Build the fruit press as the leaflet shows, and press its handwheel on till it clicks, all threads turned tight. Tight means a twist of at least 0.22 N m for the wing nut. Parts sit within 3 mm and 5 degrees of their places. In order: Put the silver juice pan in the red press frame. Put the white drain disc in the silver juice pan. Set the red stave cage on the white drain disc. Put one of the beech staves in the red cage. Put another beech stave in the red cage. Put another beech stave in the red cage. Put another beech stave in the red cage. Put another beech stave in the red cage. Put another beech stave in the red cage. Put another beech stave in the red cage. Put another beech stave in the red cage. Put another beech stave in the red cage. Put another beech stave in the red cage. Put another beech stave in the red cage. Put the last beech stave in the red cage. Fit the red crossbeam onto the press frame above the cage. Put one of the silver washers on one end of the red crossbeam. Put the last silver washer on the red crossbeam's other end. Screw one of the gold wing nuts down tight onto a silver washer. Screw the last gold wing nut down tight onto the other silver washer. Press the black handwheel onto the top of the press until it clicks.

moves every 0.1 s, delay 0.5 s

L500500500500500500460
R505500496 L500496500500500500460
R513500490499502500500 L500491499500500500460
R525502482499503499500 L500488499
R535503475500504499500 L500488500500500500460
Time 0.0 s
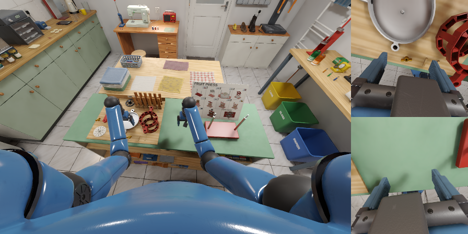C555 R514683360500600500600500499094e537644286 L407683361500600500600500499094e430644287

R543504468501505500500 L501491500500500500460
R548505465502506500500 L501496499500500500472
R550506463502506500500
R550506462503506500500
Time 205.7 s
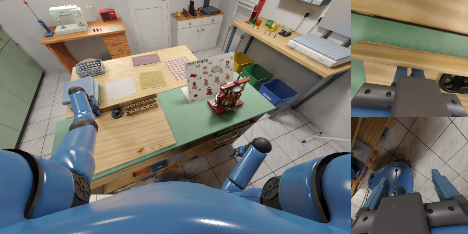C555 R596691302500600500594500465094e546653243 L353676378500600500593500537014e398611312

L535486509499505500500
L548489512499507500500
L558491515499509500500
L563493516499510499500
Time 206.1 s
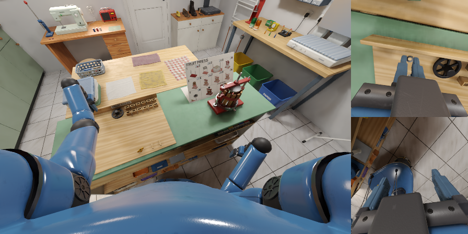C555 R596691302500600500594500465094e546653244 L355663378500600500593500536014e399613312

L564495517499511499500
L563496517499511499500
L563496516500510499500
L563495515500510500500
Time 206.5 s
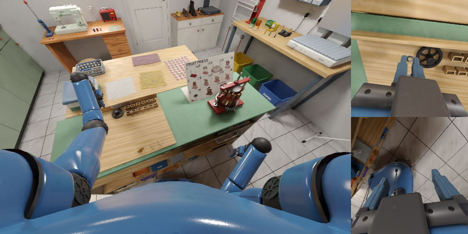C555 R596691302500600500594500465094e546653243 L375658383499600500597501526014e410617314

L564495514500511500500
L564495513500511499500
L564494512500510499500
L564493511501510500500
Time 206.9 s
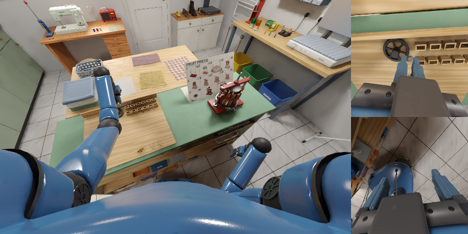C555 R596691302500600500594500465094e546653243 L403656391500600498600500510014e423619317

L564493510501511500500
L564493509500511499500
L564492508500510499500
L559493506501509499500
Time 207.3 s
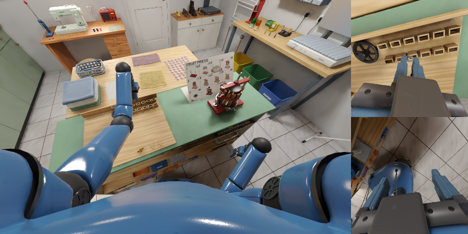C555 R596691302500600500594500465094e546653243 L431654397500600498600500494014e437617321

L551494506501508500500
L538495505501506500500
L524497503501504499500
L511499501500502499500
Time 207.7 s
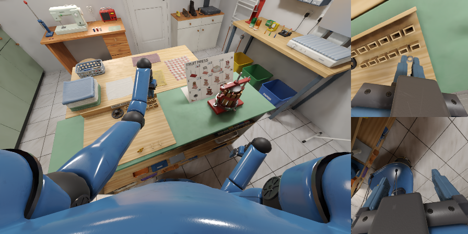C555 R596691302500600500594500465094e546653243 L460651401500600499597500478014e451612324

hold
hold
hold
hold
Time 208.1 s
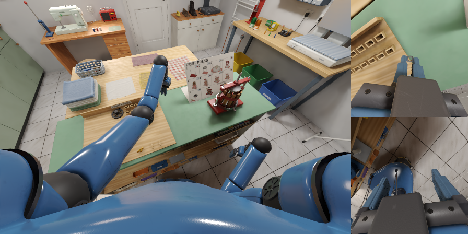C555 R596691302500600500594500465094e545653243 L477649402500600500595500468014e459606326

R500495500e500495500 L500495500e500497499
R500488500e500488500 L500488500e500489499
R500480500e500482500 L500480499e500482500
R500475499e501480501 L500475499e500479500
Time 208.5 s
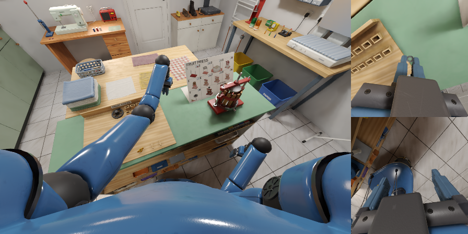C555 R596691302500600500594500465094e546653243 L478649403500600500595500468014e460606326

R500476499e501480501 L500475499e500479500
R500479500e500480500 L500478500e500480500
R500480500e500480500 L500480500e500480500
R500480500e500480500 L500481500e500481500
